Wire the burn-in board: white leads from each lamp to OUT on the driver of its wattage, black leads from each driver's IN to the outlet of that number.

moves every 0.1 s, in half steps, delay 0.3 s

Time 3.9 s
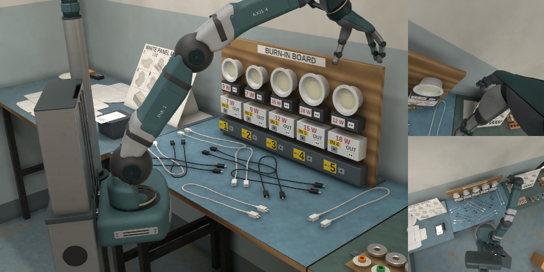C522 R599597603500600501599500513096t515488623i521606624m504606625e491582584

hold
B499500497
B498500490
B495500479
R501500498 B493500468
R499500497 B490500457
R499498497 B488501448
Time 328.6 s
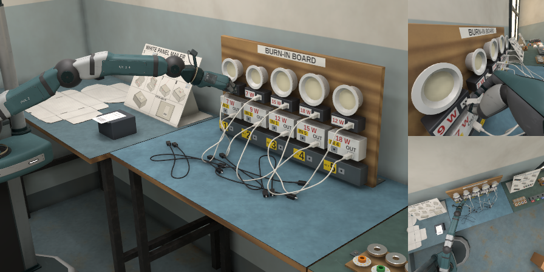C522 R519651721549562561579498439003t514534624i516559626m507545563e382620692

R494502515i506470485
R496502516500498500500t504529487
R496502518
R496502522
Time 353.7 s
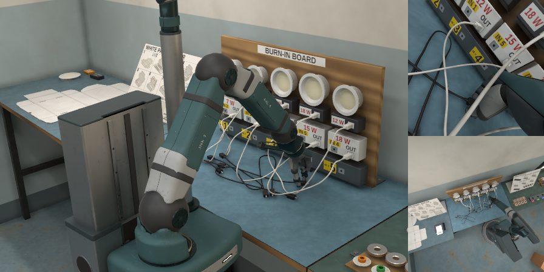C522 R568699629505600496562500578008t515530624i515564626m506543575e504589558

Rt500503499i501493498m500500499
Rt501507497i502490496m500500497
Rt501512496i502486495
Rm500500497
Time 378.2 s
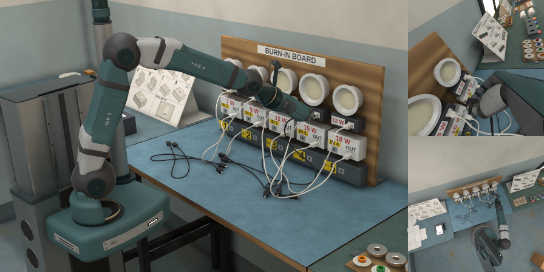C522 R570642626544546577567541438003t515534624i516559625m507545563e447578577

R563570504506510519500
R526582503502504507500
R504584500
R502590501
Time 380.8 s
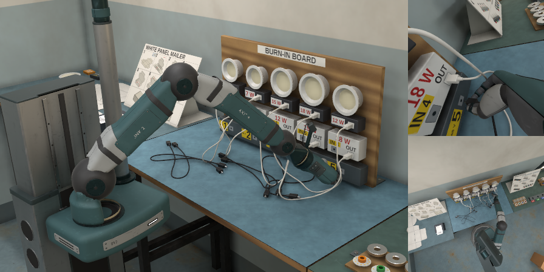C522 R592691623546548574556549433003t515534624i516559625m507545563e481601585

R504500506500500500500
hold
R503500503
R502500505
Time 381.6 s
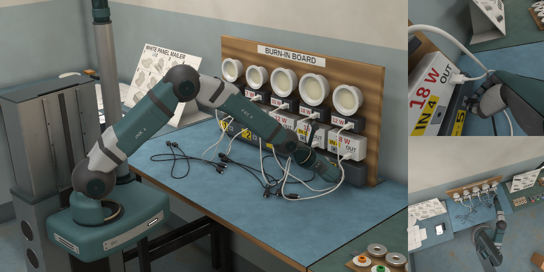C522 R594691625546549575556549434003t515534624i516559625m507545563e482602586

hold
hold
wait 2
R502500507500498500500t503525489i505474488
R503500510t504529487i506471486
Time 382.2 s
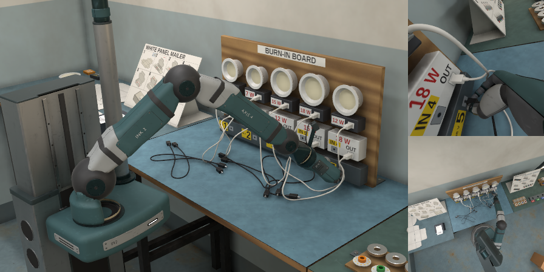C522 R594691625546549575556549434003t515535624i516560625m507545563e482602586

R503500510i506470486
R505500510
R510500514t504529487
R512500519
R512500519501498498500
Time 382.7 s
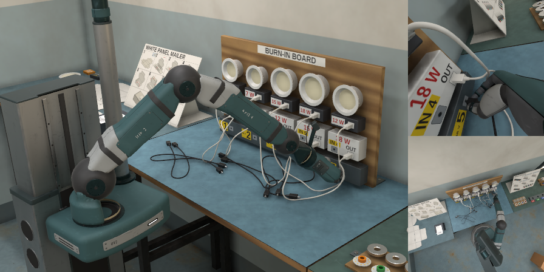C522 R594691625545549575557549434002t515535624i516560625m507545563e483603586

R512500519
R512500519
R508500518500498500500
R510500519
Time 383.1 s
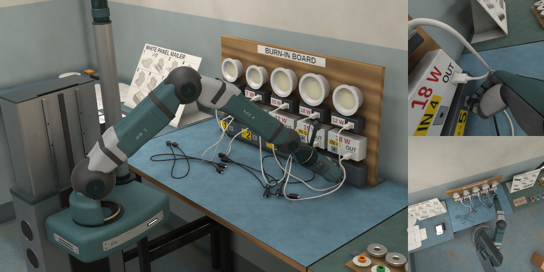C522 R595692626545549575556549434002t513536624i515560625m507545563e483604586

R512502519
hold
R510502519
hold
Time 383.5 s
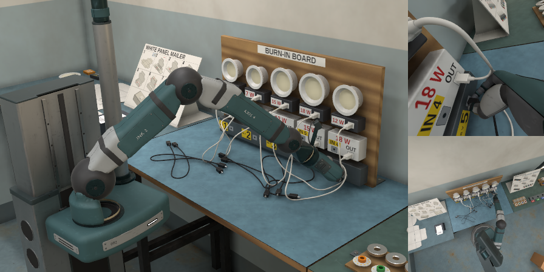C522 R596691627545549575557549434002t513536623i515561626m507545563e484604587

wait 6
R507502515t505525489i505472487m500499501
R505502510t504512496i503485494m500498503
R502500505t502496500i500501499m499500506
R499498502501500498500t502490501i499507500m499499507
R495494496t502489501i499507500
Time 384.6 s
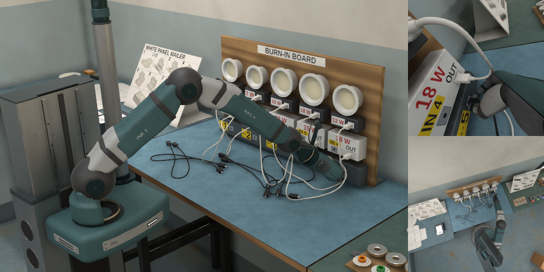C522 R596691627545549575557549434001t513536623i516561626m507545563e484605587

R489492490500502500500i499506500m500500502
R485484477500502500500t500497500m500500502
R477480476500502500500m500500502
R465476496500500500500t500501500m500500502
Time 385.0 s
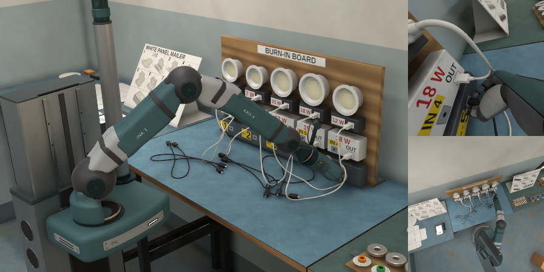C522 R595691626545549575557549434013t515527624i515567625m506543570e483604586

R456476522500494500500m500500502
R451474540500492500500i500499500m500500502
R452468542500490500500i500498500
R463438531
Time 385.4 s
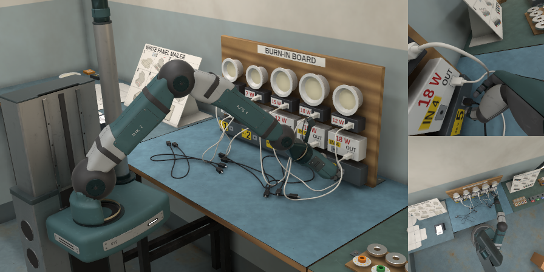C522 R591687623546549574556549433016t515526624i515570625m506543572e479599584

R477406517
R488384504
R492378499i500499500
R491378497497498501500
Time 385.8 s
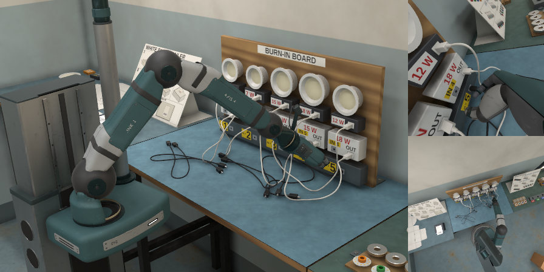C522 R582677630542548577560549437015t515526624i515569625m506543574e471592585

R482386491494496500500
R448424472482486497500
R415470454468474495500
R391516443456462492500
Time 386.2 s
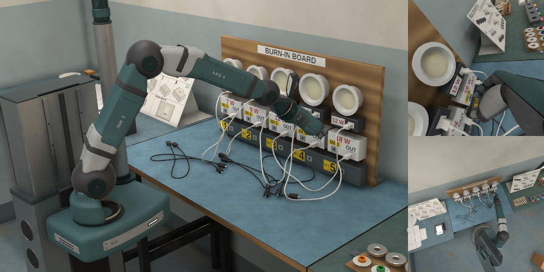C522 R579652630541549577560548437014t515526624i515568625m506543574e460585582

R389544444450456492500
R389564448443448492500
R393572454439442492500
R407584468437436492500
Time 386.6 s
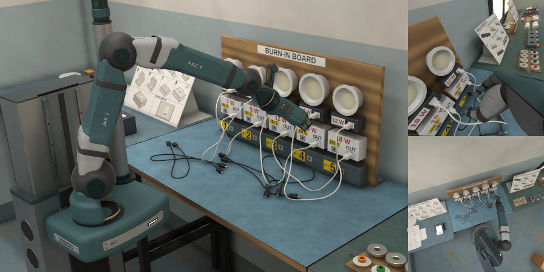C522 R561648620529565570575530441014t515526624i515568625m506543574e445578576

R429596480441436493500
R464616493460454498500
R493624502481478499500
R507588505494492500500
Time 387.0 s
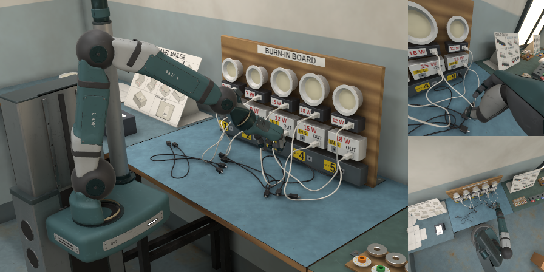C522 R543662611513586549593507465014t515526624i515568625m506543574e433575572

R504536501
R498502499500500500500
hold
hold
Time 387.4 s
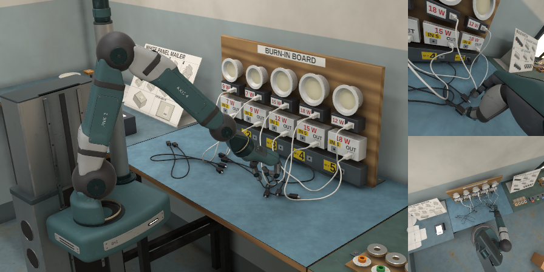C522 R539685610505594534599500485014t515526624i515568625m506543574e443577575

hold
hold
R503524510504504500500
R504548518510506497500
R502558522511506498500
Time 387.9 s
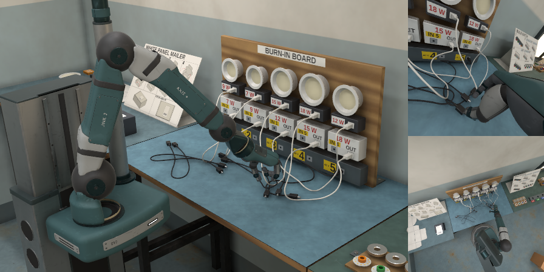C522 R538685609505594534599500485014t515526624i515568625m506543574e444577575

R500550517509504499500
R500540511
R502534507
R501520503
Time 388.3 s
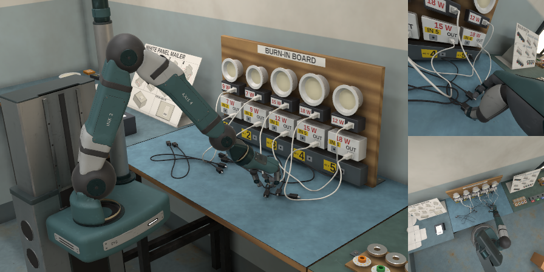C522 R539692613507592538598500482014t515526624i515568625m506543574e450579577

hold
hold
R500504500500500500500
hold
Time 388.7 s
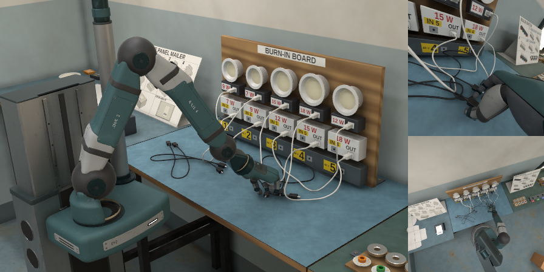C522 R539699614508591540598500481014t515526624i515567625m506543574e456582580

R497502501
hold
hold
hold
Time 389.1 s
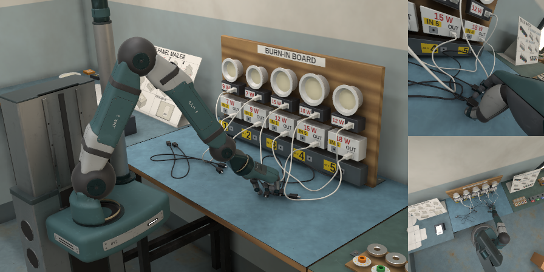C522 R539699614508591540598500481014t515526624i515567625m506543574e456582580

Rt500505500i500496500
hold
Ri500495500
Rt500504500i501494500
Rt500504500i501493500
Rt500504500i500497499
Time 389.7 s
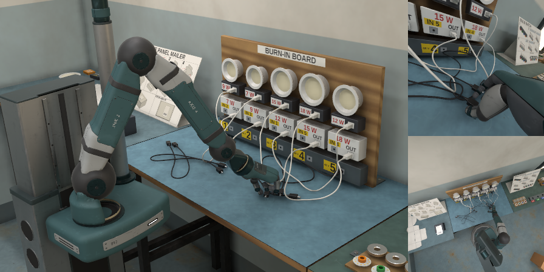C522 R539699614508591540598500481012t515528624i515567626m506543574e456582580

R497504501t500504500i500498499
Rt500504500
Rt500501499i501496499
Rt500505498i501491498m500500498
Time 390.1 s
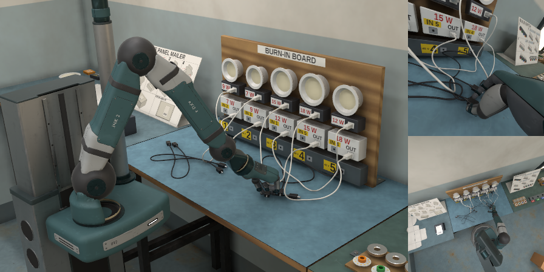C522 R539699614508591540598499481006t516533624i515565627m506543574e456582580

Rt501509496i502487496m500500497
Rt501511496m500500497
R497492497m500500497
R488476491t500507498i500493498m500500497
